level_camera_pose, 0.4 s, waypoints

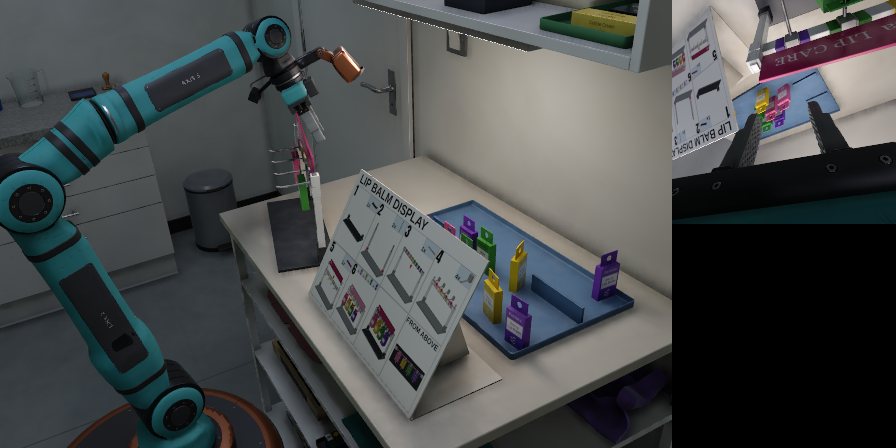R -79 494 1293, 39 92 -4, -7 8 99, 53. Base. Camera 809, -4 49 87, 100 8 0
R480623573539592496493508599053 B500500500

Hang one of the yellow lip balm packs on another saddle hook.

R518629555536591481517513598053
